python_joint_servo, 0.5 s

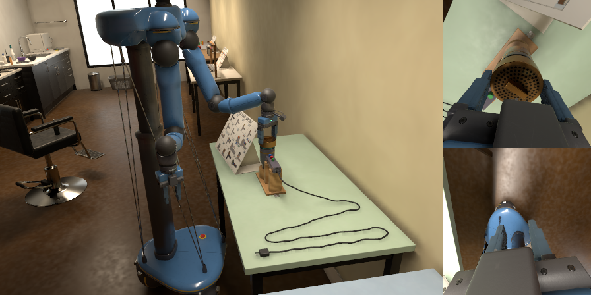R joints 80 -6 117 0 -111 -25, 134 -521 188, 0 0 -100, -82 -58 0, 40. L joints -28 22 89 0 -111 164, 501 -11 229, 0 0 -100, 70 71 0, 84. Torso joints 833. Base. Camera 500 -1617 886, -13 91 -40, 99 12 -5
right.servo_j([1.399, -0.102, 2.039, -0.002, -1.941, -0.443])
right.gripper.move(0.040)
left.servo_j([-0.494, 0.377, 1.562, 0.000, -1.943, 2.860])
left.gripper.move(0.084)
torso.move(0.833)
base.move(0.000, 0.000, 0.000)

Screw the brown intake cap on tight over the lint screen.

right.servo_j([1.398, -0.101, 2.038, -0.002, -1.941, -0.442])
left.servo_j([-0.494, 0.365, 1.518, -0.001, -1.886, 2.860])
left.gripper.move(0.081)
